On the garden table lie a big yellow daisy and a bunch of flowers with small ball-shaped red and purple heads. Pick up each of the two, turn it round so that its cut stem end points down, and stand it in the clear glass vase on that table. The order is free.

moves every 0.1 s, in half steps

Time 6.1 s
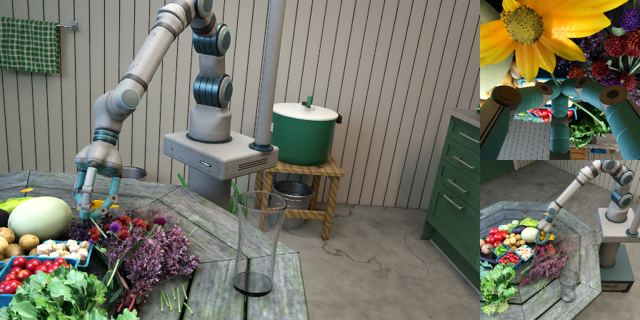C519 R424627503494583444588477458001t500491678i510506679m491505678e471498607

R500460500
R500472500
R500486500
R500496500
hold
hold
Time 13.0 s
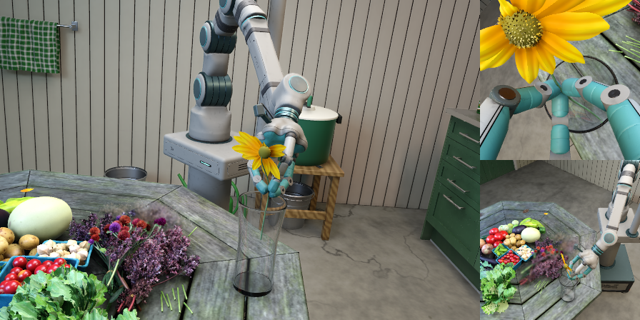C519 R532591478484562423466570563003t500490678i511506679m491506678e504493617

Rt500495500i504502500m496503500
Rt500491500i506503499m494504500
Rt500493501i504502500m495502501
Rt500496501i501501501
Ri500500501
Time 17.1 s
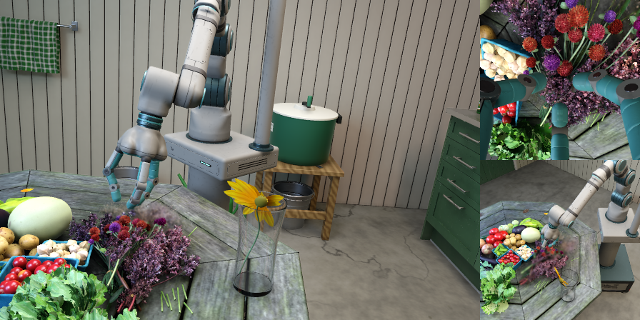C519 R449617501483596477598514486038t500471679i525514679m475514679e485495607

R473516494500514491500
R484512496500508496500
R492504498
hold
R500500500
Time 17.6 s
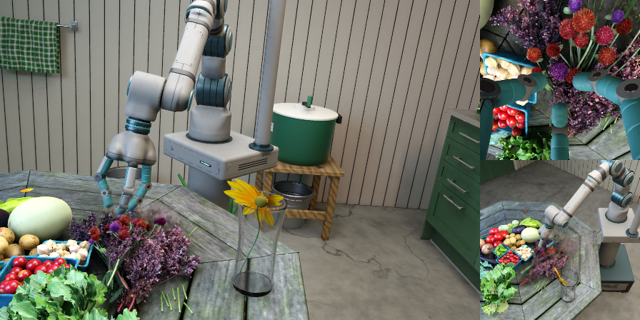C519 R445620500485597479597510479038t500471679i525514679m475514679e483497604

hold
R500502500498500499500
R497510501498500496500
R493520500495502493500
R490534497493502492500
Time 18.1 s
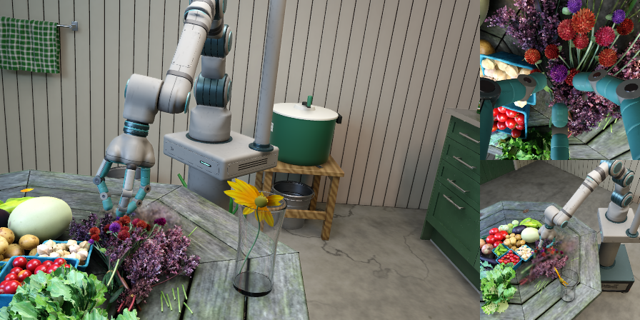C519 R444622500488596477597507478038t500471679i525514679m475514679e482497603

R489542496492502491500
R491540495
R494534494498500496500
R497528494
R499520495498500499500
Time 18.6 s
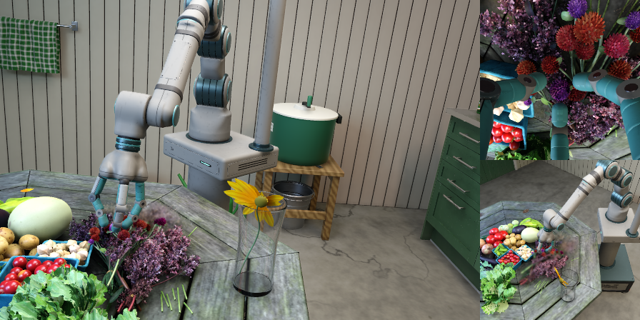C519 R442632498493596473597501477038t500471679i525514679m475514679e479501598

R499510497
hold
hold
hold
Rt500506500i495497500m504498500
hold
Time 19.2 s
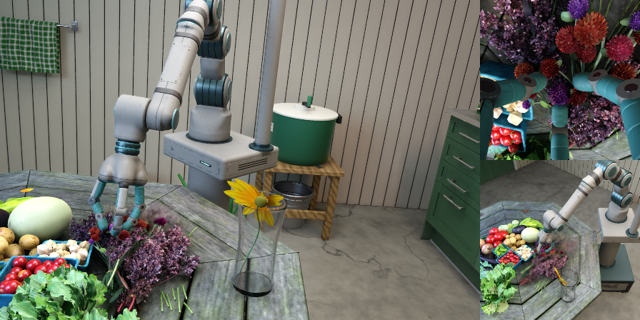C519 R442634498493596472597501477036t500472679i524514679m476514679e479502597

Rt500506500i495497500m504498500
Rt500506500i495497500m505497500
Rt500505500i495497500
Rt500506500i495497500m505497500
Rt500501500i495497500m501500500
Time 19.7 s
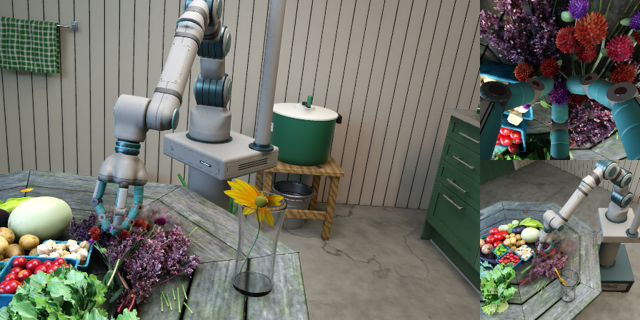C519 R442634498493596472597501477020t500481680i516510680m481511680e479502597

Rt500503498i497498498m503498498
Rt500506497i494496496m507496496
Rt500509495i491495493m511494494
Rt500507497i492496496m508495496
Ri493496496
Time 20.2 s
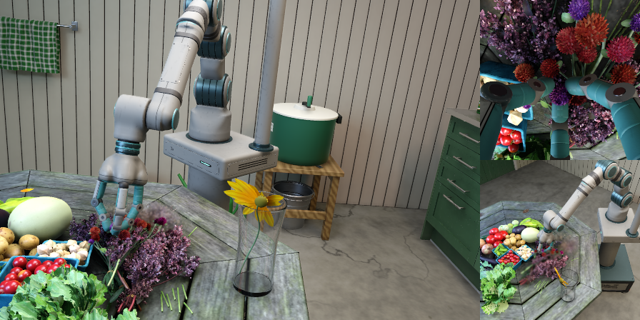C519 R442634498493596472597501477018t500482679i515509679m482510679e479502597

hold
hold
R500498500497500501500
R500496500496500500500
R498494499496500500500
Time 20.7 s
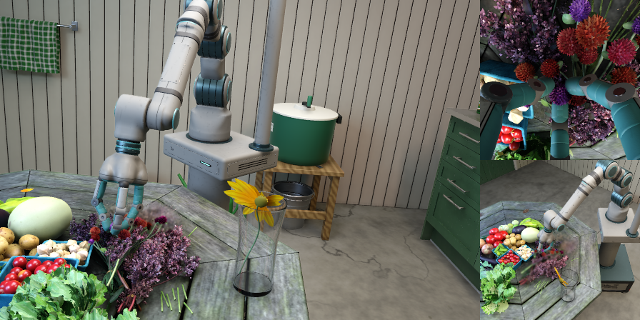C519 R442633498493595471597500477018t500482679i515509679m482510679e479501598

R498496499496500500500
R495496497496500500500
R490494494496500500500
R489490491496500500500
R491488492497500501500
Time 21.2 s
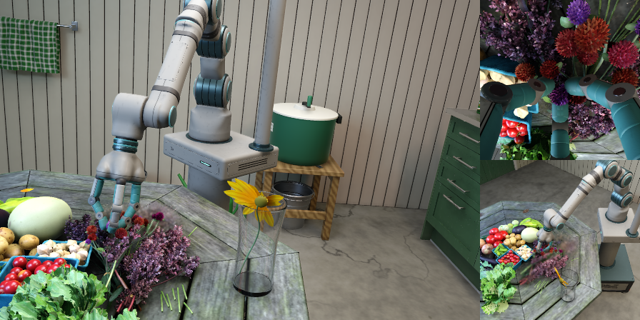C519 R440632497493594467597499477017t500482679i515509678m482511679e478501599

R491486495497500501500m509494495
R493482496496500500500t500507496i492495495m510493494
R495472497t500508496i491494495m511492493
R497462498
R498464499
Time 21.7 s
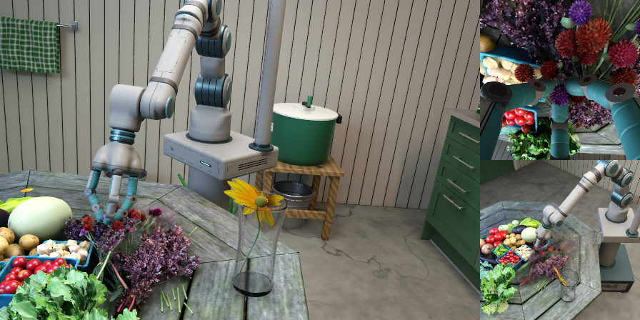C519 R438625495493593464597499477017t500483679i515509678m482510679e478499602

R500474500t500505498i494496497m508495496
R500486500
hold
Ri494497497
hold
R502498501499500502500
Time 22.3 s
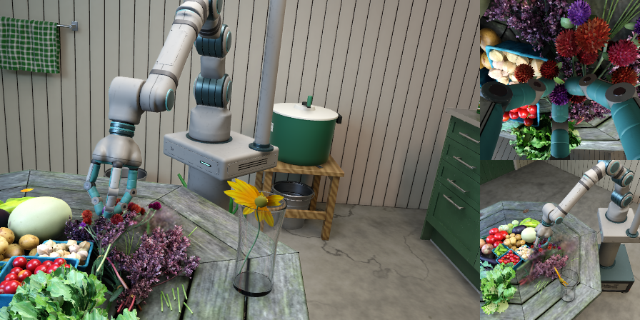C519 R438622495493593464597499477017t500482679i515509679m482510679e479498603

R507490500500496504500
R515480497500492507500
R524468498500488512500
R532458497500484516500
R537446496502480520500
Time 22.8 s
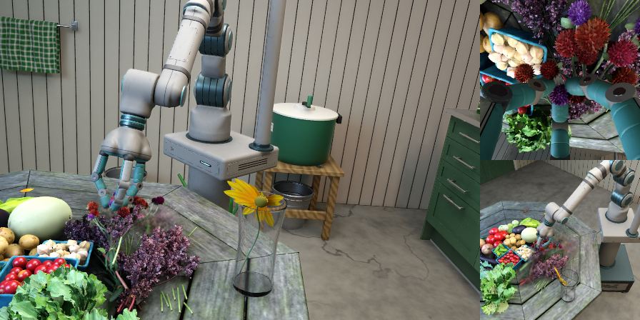C519 R443615495487592463599508486017t500482679i515509679m482510679e482495608

R542438494503476523500
R545432494502474524500
R545430494501474526500t500506497i493497497m509493495
R546432496501474526500t500507497i492496496m510493494
R546432496502474524500t500508496i491495495m511492493
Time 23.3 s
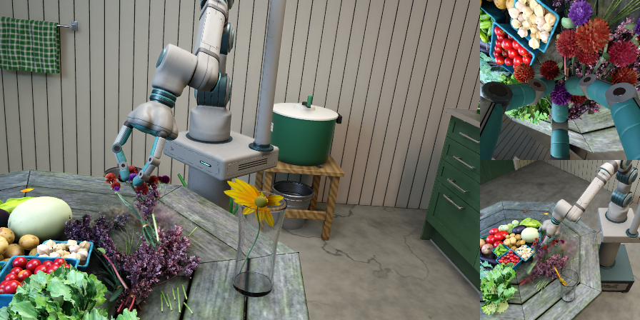C519 R455596493475588461594532510017t500482679i515509679m482510679e489489618

R544432495502474524500
R544430495502474524500
R544430495502474524500
R544430495501474526500
R544432495503474527500
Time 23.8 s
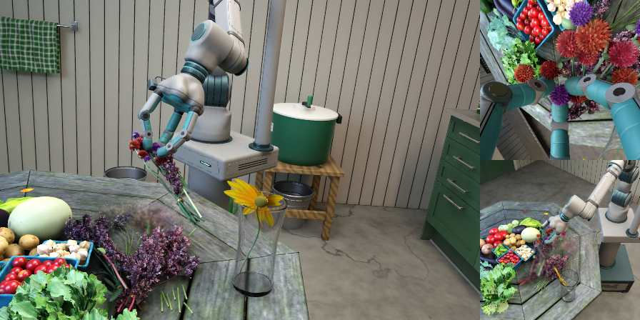C519 R467577492464582454578553533017t500483679i515509678m483510679e492486627

R544432495504474525500
R544432495502474524500
R544430495502472524500
R542432494502472524500
R542432494502474524500
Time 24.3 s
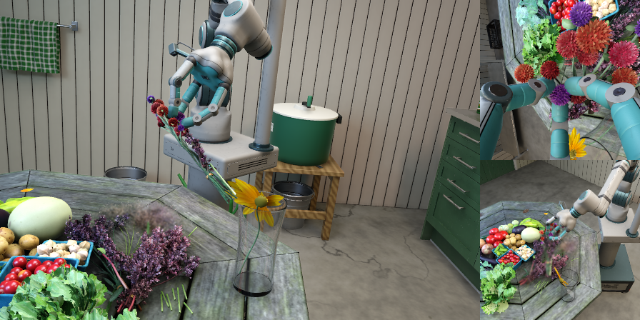C519 R479557490458573446552568552017t500483679i515509678m483510679e493484633

R544430495501474526500
R543430497501474526500
R543432497502474524500
R544432495502474524500
R542432494502474524500
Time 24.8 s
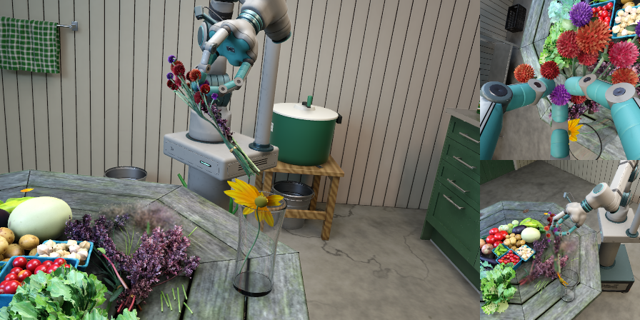C519 R492538489456563436519576562017t500483679i515509678m483510679e494483637

R541436496501474526500
R541446496501474526500
R541458496502474524500
R541472496502472524500
R540484495500472525500
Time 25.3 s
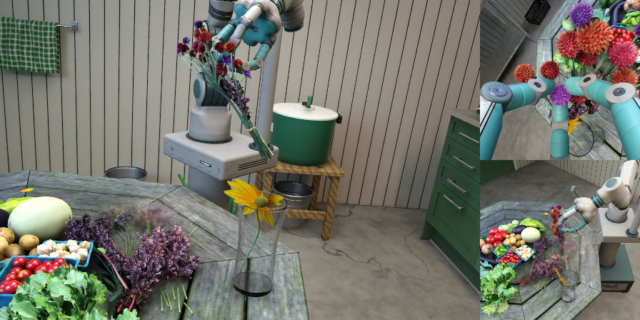C519 R504524487459554427484575564017t500483679i515509678m482510679e494482640

R540496495500474525500
R537504496502474524500m512492493
R539504497502472524500
R539504497502472524500
R539504497501474526500
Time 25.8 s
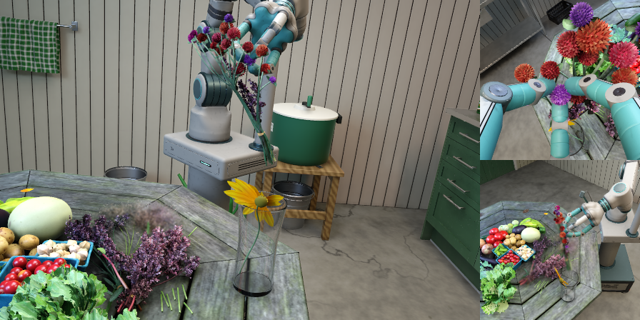C519 R515524486467546418450566557017t500483679i515509678m483510679e493482642

R538506494501474526500
R537504496502474524500t499506497i493496497m511493493
R534504497501476522500t499507497i492496496m512492493
R530504496501478519500t499507497
R524502498501482514500t499506497i493497496m511493493
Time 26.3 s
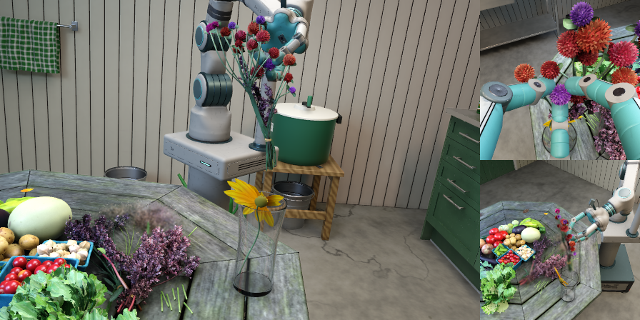C519 R525525484477541412425550543017t500483679i515509679m483510679e493482643

R517500498501488510500t499506497i493497497
R512500500500492507500t499506497
R505500499500494504500t499506497
hold
hold
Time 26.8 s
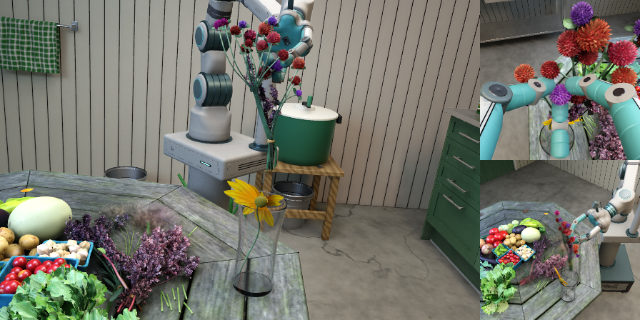C519 R528526484481540410419545538017t500483679i515509679m483510679e493482643

hold
R502512501t499507497i492496496
R502528501
R503546499t499507497m512492493
R504560498t499507497
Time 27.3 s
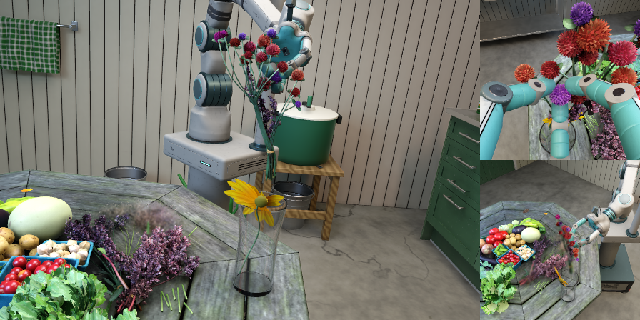C519 R529533484481540410419545538017t500483679i515509679m482510679e493483642

R505578499499500502500t499507497
R507588500t499507497
R507596500
R507598500499498502500
R507598500
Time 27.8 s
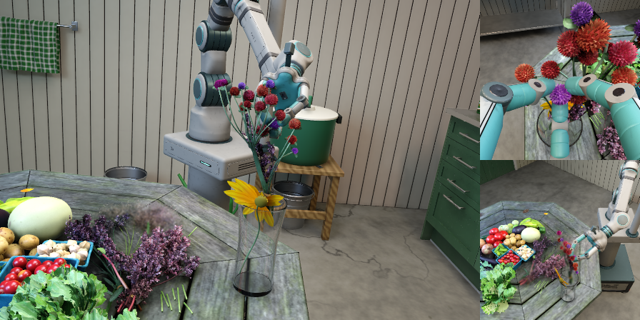C519 R531559484480539410418544537017t500483679i515509679m482510679e496486635

R506594497
R505582499
R504568500
R504552500
R503544499501498503500
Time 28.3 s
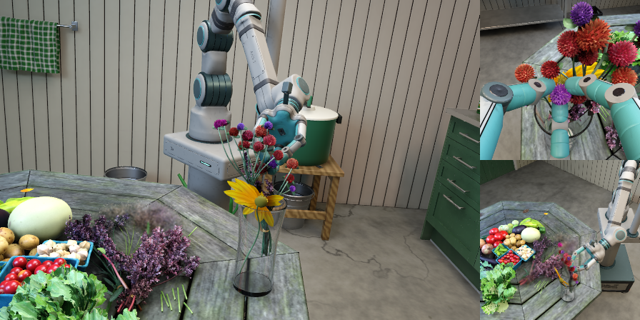C519 R532578483480539410418544537017t500483679i515509679m482510679e500491626

R503532499e510504478
R503528499
R501514498
hold
hold
hold
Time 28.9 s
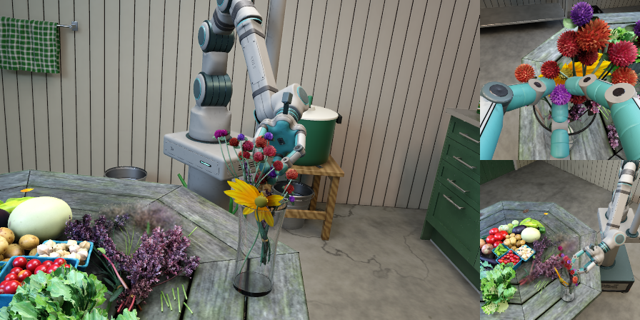C519 R532583483481539410418543536017t500483679i515509679m482510679e502492622

Rt500504498i496498498m506496497
Rt500499500i499500500m501500500
Rt500498500i502501500m498501500
Rt500496500i504502500m497502500
Rt500489499i510506499m491505499
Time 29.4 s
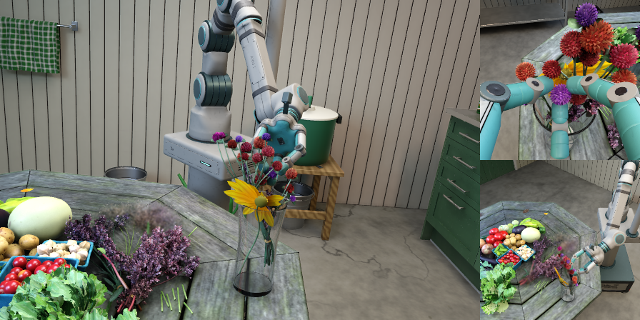C519 R532583483481539410418543537022t500480679i516510679m480511679e502492622

Rt500488500i511506500m489507499
Rt500492500i508504500m490506499
Rm495503500
Rm502499501
hold
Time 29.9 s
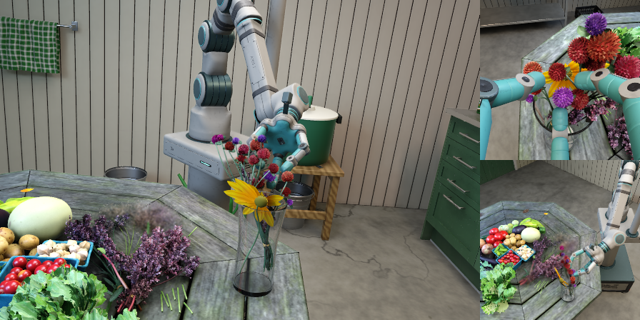C519 R532583483481539410418543536044t500469679i527515679m470517679e502492622

Rm504498500
hold
hold
R504494514t500488500i511506500m490506500
R506486529t500486500i512507500m488507500
R509476544
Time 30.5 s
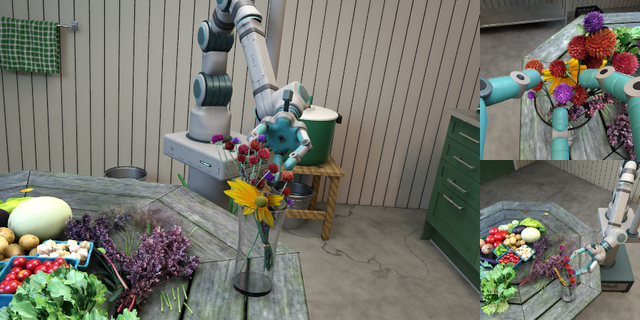C519 R533582486481539410418544536060t500460679i534519679m466520679e501491625

R512468555500502500500
R516462569
R517460574
R516462569
R513468558
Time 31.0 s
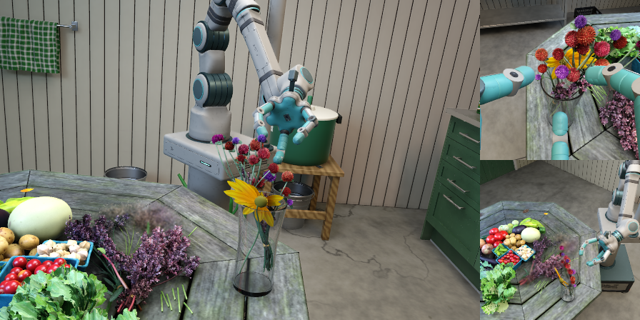C519 R537572504480539410418544537070t500455679i538522679m461523679e495486641

R510476543
R505486528
R502492513
R502496504
hold
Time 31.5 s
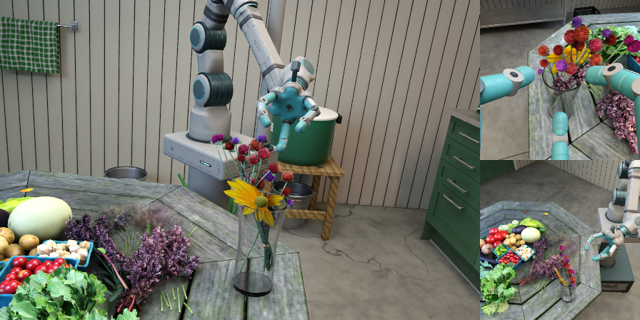C519 R539568511480539410418544537070t500455679i539522679m461523679e492485646

hold
hold
hold
hold
hold
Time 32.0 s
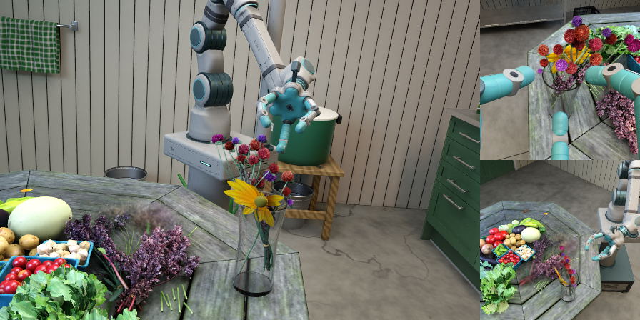C519 R539568511480539410418543537070t500455679i539522679m461523679e492485646

hold
hold
hold
hold
hold
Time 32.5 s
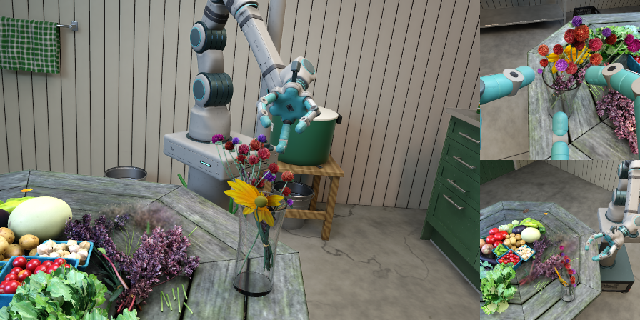C519 R539568511480539410418543537070t500455679i539522679m461523679e492485646

done
